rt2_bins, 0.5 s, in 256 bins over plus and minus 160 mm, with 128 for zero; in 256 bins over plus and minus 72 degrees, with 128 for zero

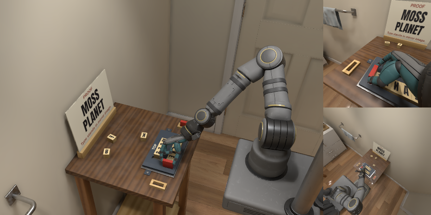R 410 76 48, -4 61 -79, 100 3 -2, 20, tips 12 17 104, 12 62 105, 6 37 52. Base. Camera 158 845 1021, 26 -71 -66, -94 -35 1

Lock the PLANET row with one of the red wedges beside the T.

0 126 128 125 128 124 128 239 128 128 128 128 128 128 128 128 128 128 128 128
